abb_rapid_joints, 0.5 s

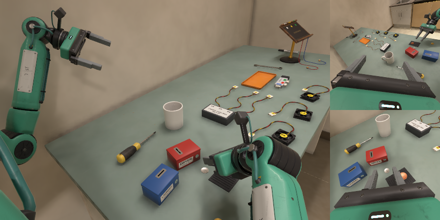R joints 2 39 -7 108 -105 64 -43, 544 -268 893, 41 67 -62, 83 -55 -4, 44. L joints 27 5 8 119 -126 98 -57, 602 168 1131, 53 -72 -45, -84 -36 -41, 110. Torso joints 714. Camera 119 -414 1320, 70 50 -51, 54 -84 -8
T_ROB_R: MoveAbsJ [2.3,38.7,-6.7,108.1,-104.8,63.6,-43.2], vmax, fine, tool0;
T_ROB_R: g_MoveTo 44.0;
T_ROB_L: MoveAbsJ [27.2,4.5,8.1,118.9,-126.1,98.0,-57.4], vmax, fine, tool0;
T_ROB_L: g_MoveTo 110.0;
Set_torso [713.7];

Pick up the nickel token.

T_ROB_R: MoveAbsJ [6.0,36.4,-12.9,101.4,-105.0,63.7,-52.7], vmax, fine, tool0;
T_ROB_R: g_MoveTo 41.0;
T_ROB_L: MoveAbsJ [27.2,4.5,8.2,118.9,-126.1,98.1,-57.4], vmax, fine, tool0;
